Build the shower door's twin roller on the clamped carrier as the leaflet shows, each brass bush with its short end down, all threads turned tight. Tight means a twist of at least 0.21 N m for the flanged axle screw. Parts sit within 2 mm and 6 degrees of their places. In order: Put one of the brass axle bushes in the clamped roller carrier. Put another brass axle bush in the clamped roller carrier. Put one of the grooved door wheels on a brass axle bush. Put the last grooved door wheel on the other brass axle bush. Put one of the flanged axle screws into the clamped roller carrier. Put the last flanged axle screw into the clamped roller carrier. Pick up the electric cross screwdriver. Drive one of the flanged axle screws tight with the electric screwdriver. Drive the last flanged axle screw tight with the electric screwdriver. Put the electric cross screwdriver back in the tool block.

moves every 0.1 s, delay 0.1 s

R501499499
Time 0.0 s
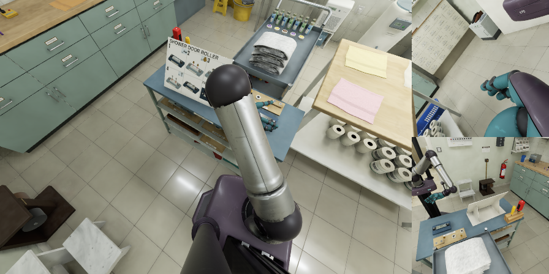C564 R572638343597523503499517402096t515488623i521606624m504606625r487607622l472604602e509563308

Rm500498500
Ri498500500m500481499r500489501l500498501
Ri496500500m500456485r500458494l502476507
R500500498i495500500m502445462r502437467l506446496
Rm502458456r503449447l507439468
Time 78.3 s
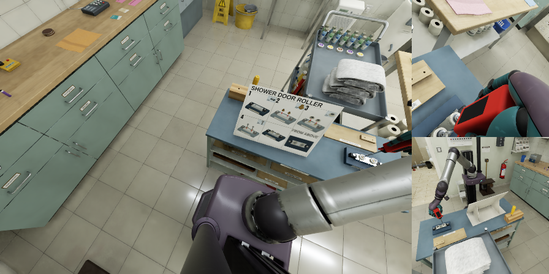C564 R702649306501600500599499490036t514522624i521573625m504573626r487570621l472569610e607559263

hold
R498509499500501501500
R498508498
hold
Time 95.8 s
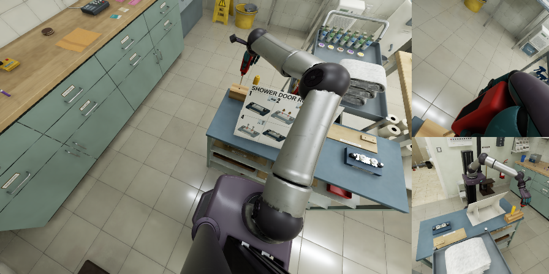C564 R556642428495600503540499592035t522522624i521573625m504572625r488566621l472569610e568569315

hold
R501497498
R502497498
hold
Rt500528491i499482495r501499500
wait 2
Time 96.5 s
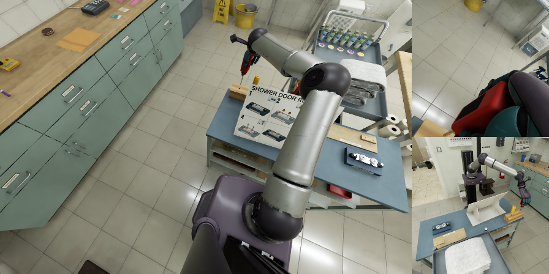C564 R556642428495600503540499592035t522522624i520573625m504572625r488566622l472569610e568568315

R499499495500496500500
R498500491501493499500
R496501487501490499500
R495502487501490499500
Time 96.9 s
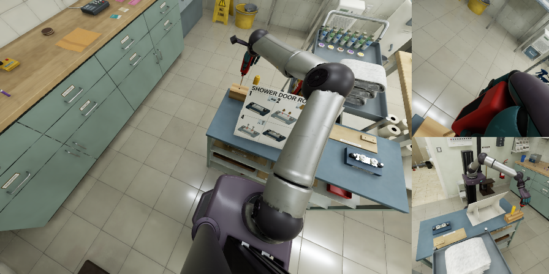C564 R556643426496600503534498594035t522522624i520573625m504572625r488566622l472569610e570567313

R497504490500493500500
R499506495500496500500
R500509497
R500512498
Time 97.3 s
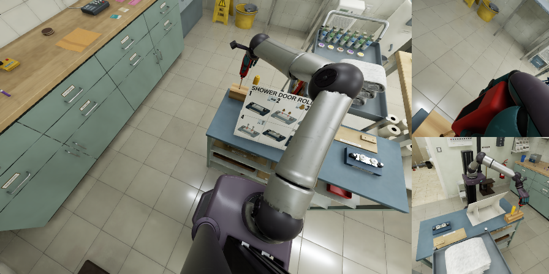C564 R555645424496600503528498596035t522522624i520573625m504572625r488566622l472569610e572567312

R500517498
R501522498
R501527499
R501527499
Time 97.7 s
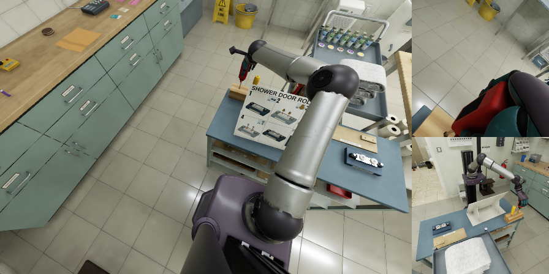C564 R555653424496600503528498596035t522522624i520573625m504571625r488566622l472569610e572570314

R500524499e495509508
R500518498
R500512498
R501507498
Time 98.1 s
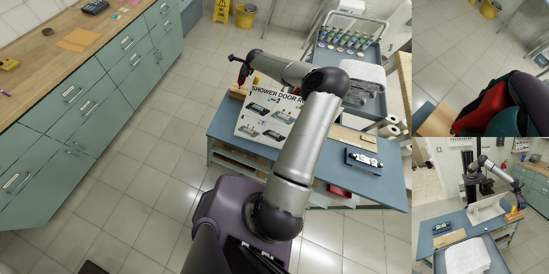C564 R555661424496600503528498596035t522522624i520573625m504571625r488566622l472569610e571572316

R501503499
hold
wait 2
R501499499t499514497i500491499m500496499r500499500
Rt500499500i500499500m500499500r500499500
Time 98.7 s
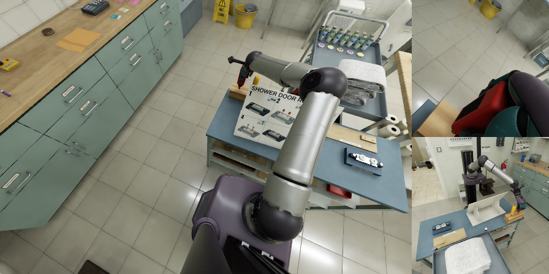C564 R555662424496600503528498596036t522522624i520573625m504572625r488566622l472569610e571573316

Rt500498500i500502500m500502500r500502500l500502500
Rt500496500i500504500m500504500r500505500l500505500
Rt498490500i500511500m500510500r500516500l500515500
Rt495484500i501517500m500513500r500516500l500517500
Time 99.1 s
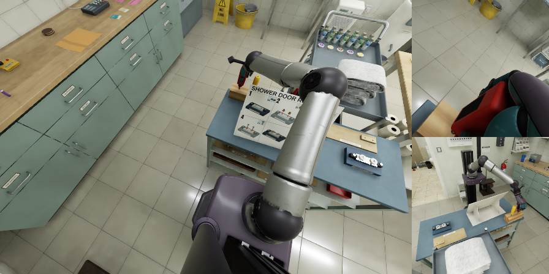C564 R555662424496600503528498596046t522516624i520579626m504576625r488572622l472576610e571573316

Rt494487500i501512500r500512500
Rt495495500i501503500r500508500
R500499498t497501500i500497500l501501499
hold
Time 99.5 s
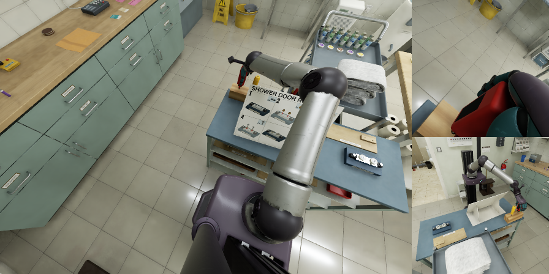C564 R555662424496600503528498596067t516505624i521588626m504586625r488586622l472588610e571573316

Ri500498500
hold
Rl499502499
hold
R501496499
R501491499l499502499
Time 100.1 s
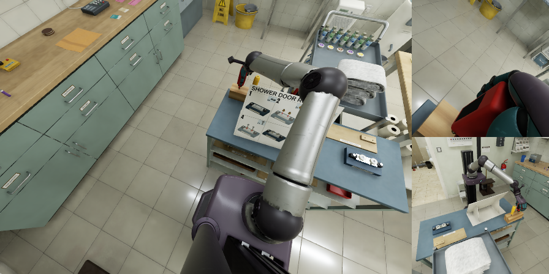C564 R555662424496600503528498596065t515507624i521587626m504586625r488587622l474584611e571573316

R501482499
R500473498
R500463498l500503499
R500451498501500500500
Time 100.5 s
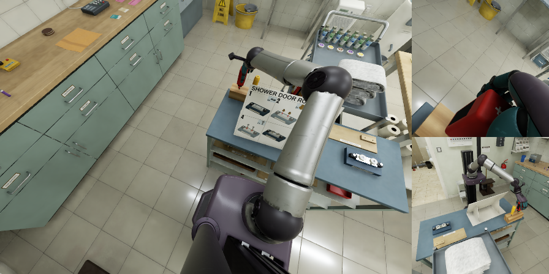C564 R555654424496600503528498596065t515507624i521587626m504586625r488587622l474583611e571570314

R500444493505500500500
R500442482511500500500l499504499
R500452469515500499500e492447458
R499466459516500499500e481445454
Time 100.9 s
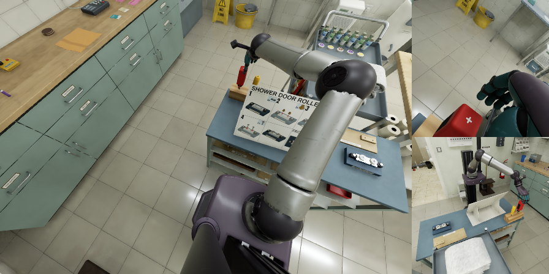C564 R554636420497599514528488595065t515507624i521587626m504586625r488587622l474583611e571557304

R499482457513500499500e474453459
R499491462509500500500e474464467
R500496472506500501500
R500498484
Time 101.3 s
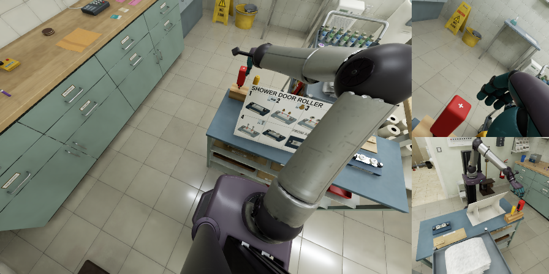C564 R554631408498596527527475593065t515507624i521587626m504586625r488587622l474584611e562543293

hold
hold
hold
hold
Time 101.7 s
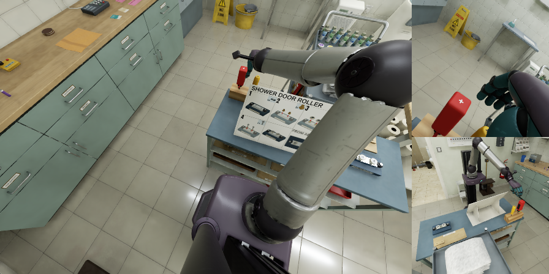C564 R553631407498596528528474593065t515507624i521587626m504586625r488587622l474584611e561542291

hold
hold
hold
hold
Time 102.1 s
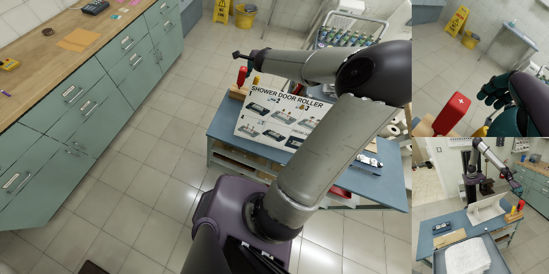C564 R553631407498596528528474593065t515507624i521587626m504586625r488587622l474584611e561542291

hold
hold
hold
hold
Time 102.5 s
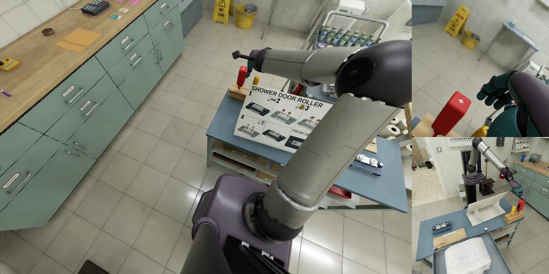C564 R553631407498596528528474593065t515507624i521587626m504586625r488587622l474584611e561542291

done
